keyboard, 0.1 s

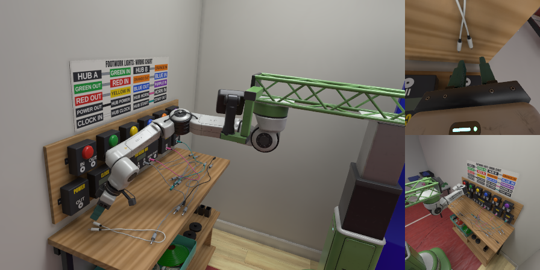R -358 668 888, -51 86 -2, 5 1 -100, 33. Base. Camera 753, 3 33 94, 100 -9 0

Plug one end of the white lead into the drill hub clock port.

-
